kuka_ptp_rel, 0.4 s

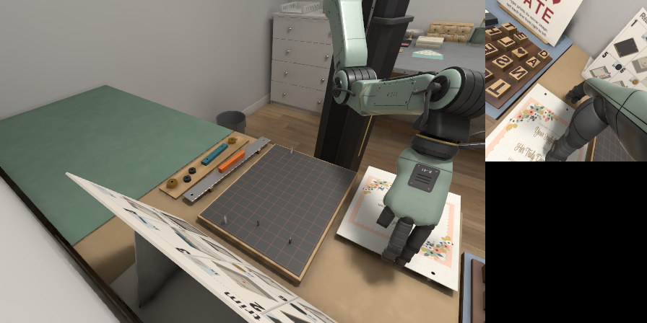R joints -69 37 78 -15 -97 35, 344 609 61, -20 -12 -97, 85 48 -23, 115, tips 19 -13 147, 30 125 149, 8 126 150, -13 48 80. Torso joints 587. Base. Camera 749 751 476, -31 -72 -62, -91 41 -4

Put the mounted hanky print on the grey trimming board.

PTP_REL {A1 -6.67, A2 -9.33, A3 17.54, A4 -11.27, A5 1.71, A6 1.71}
GRIP(97.7)
SET_thumb({thumb_x 0.2, thumb_y 11.2, thumb_z 1.3})
SET_index({index_x 0.5, index_y -15.1, index_z 0.9})
SET_middle({middle_x 0.5, middle_y -11.9, middle_z 0.0})
